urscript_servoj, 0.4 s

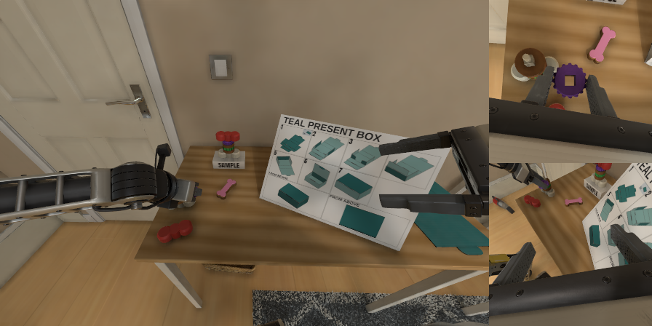R joints -20 48 71 144 -65 92 -21, 267 -290 302, 59 58 -56, 76 -64 13, 110. L joints 83 41 -98 121 -136 65 69, 466 77 114, 56 -23 -79, -39 -92 0, 47. Torso joints 380. Base. Camera 123 -17 483, 75 -16 -64, -20 -98 0
servoj([-0.3528, 0.8314, 1.2472, 2.5112, -1.1431, 1.6055, -0.3615]) # right
rq_move(0) # right
servoj([1.4495, 0.7204, -1.7071, 2.1133, -2.3750, 1.1308, 1.1973]) # left
rq_move(145) # left
set_torso([0.380])
set_base([0.000, 0.000, 0.0000])

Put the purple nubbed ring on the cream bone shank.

servoj([-0.3526, 0.8332, 1.2480, 2.5104, -1.1422, 1.6056, -0.3604]) # right
servoj([1.4873, 0.7808, -1.6913, 2.0079, -2.3167, 1.1423, 1.2116]) # left
rq_move(168) # left
set_base([0.000, 0.000, -0.0002])
